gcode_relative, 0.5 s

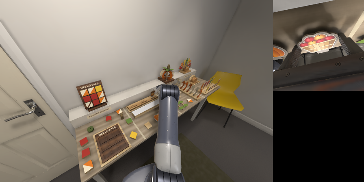R 495 -310 18, -52 -25 -82, 44 -90 0, 91. Base. Camera 26 129 664, 78 -21 -59, -26 -96 0

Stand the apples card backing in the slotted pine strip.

G91 G1 X18.3 Y9.7 Z51.6 A5.0 B-11.2 C-6.1 S81.1
